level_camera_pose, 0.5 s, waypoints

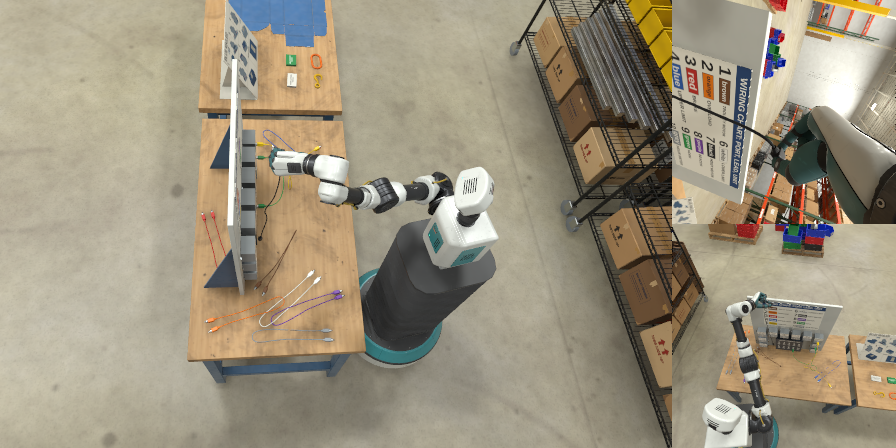R -38 1206 841, -39 46 80, -90 0 -44, 3, tips 15 33 124, 16 57 125, 7 45 63, -10 43 56, -22 42 51. Base. Camera 1968, 11 88 45, 99 -12 0
R490802460461546580410500456003t500500500i500500500m500500500r500500500l500500500 B500500500

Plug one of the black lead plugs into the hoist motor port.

R491801459461546580410499456000t504525490i505476489r501499500l501499501
